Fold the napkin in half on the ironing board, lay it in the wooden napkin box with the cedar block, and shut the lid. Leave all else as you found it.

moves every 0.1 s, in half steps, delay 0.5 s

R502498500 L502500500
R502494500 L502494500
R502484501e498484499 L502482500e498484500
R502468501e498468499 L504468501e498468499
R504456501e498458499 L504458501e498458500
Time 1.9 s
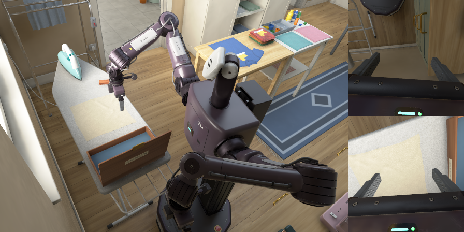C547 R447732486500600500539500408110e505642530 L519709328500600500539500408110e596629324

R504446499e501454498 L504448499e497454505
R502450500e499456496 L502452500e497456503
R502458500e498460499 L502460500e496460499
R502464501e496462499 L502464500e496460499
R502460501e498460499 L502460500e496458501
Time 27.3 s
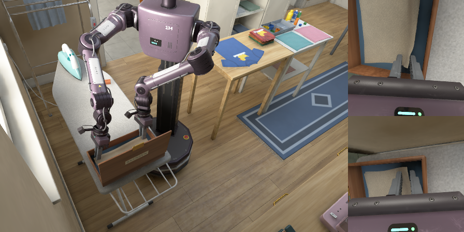C547 R429757417486591460446527580016e415661509 L480757451498594467447527580016e541647470

R488486608512506491533 L503412446504502516500
R489500618512508491500 L505414437504502517500
R488504623512508491500e443498562 L504414433503502520500
R488506625514508488500e447498567 L506414433501502520500
R488504625514508488500e452498572 L506414433501502520500
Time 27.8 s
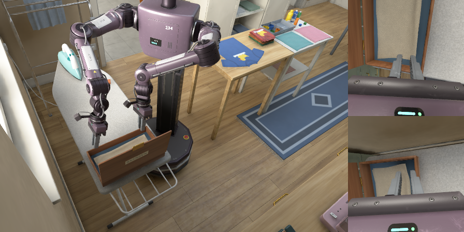C547 R427741427487592462448526581033e402651518 L479736449494594467446524580026e550634472

R488506625514508488500 L506416434503502520500
R488506625514508488500 L506418434503502520500e522490507
R486504625514508490500 L504424427502502518500
R488506625514506490500 L505442422501502514500
R488508625514506488500 L508466416501500510500
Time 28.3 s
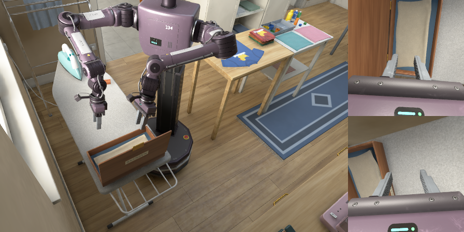C547 R423741460494596473457522587059e385650538 L479712431477593470444512582034e566628474

R488506623514508488500 L508484416
R486506625514508488500 L506494433
R488504625514508488500 L504496458
R489504627514508490500 L504500483
R490504622514508490500 L505498497
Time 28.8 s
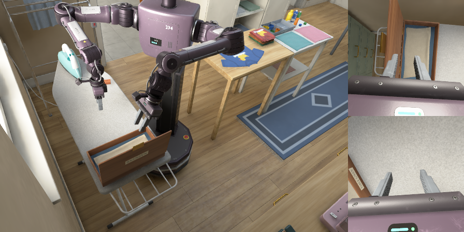C547 R420742493502599484464516592059e375653564 L480693410461588473444501583034e566626474

R491512620512506491500
R490522616510506491500
R489530610511506493500e548490593
R488534600509504494500e547480573
R491528572505502497500
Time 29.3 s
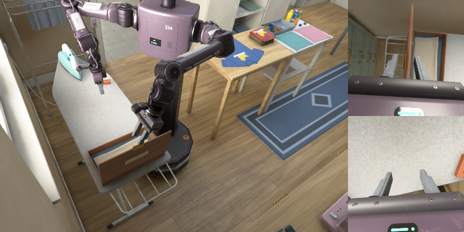C547 R416744527511599495473508596059e378658598 L481692397461588473444500583034e559628473

R495518545504502499500
R500508523
hold
R502498501500500500500
hold
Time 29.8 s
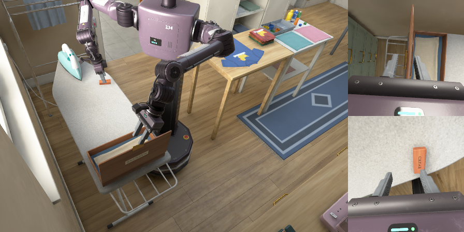C547 R412751557519598503478501598059e392656623 L481692397461588473444501583034e559628473

hold
hold
hold
L505498503
R504500499
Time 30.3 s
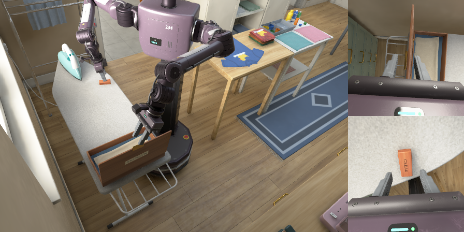C547 R412753561519598504479500598059e393655625 L481692396461588473444501583034e559628473

hold
R502498501
hold
R500504502
R499514502
R497528503
R498540500500498500500
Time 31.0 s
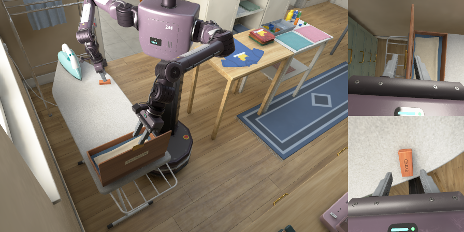C547 R412753560519598504479500598059e393655625 L481692397461588473444501583034e559628473

R498538500500498500463
R500526502
R503514503e497506495
hold
hold
R502498501
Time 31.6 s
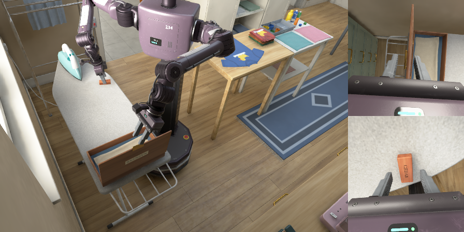C547 R411760560520598505478500598059e389655620 L481692397461588473444501583034e559628473

hold
hold
R502498501500500500490
R502498501
hold
